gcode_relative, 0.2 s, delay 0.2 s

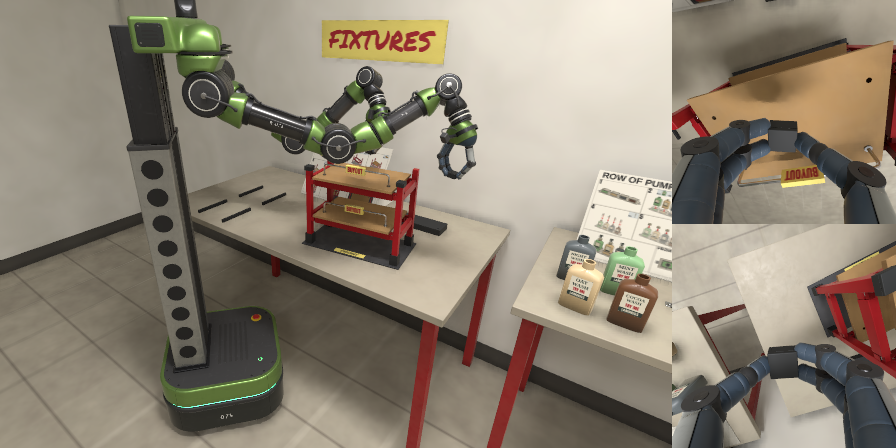R 763 -382 1103, -3 5 -100, -47 88 5, 21, tips 0 -20 145, 12 18 146, -12 18 145. L 605 -80 1103, -17 -4 -98, 46 -89 -4, 21, tips 0 18 144, 12 -21 146, -12 -20 146. Base. Camera 151 -1387 1477, 22 87 -44, 97 -24 1

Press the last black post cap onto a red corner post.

T1 G91 G1 X-2.1 Y0.4 Z1.6 A0.0 B0.0 C0.0 S5.6
T2 G91 G1 X-2.1 Y0.4 Z1.2 A0.0 B0.0 C0.0 S6.0
M100 (base) -27.8 -16.8 5.0
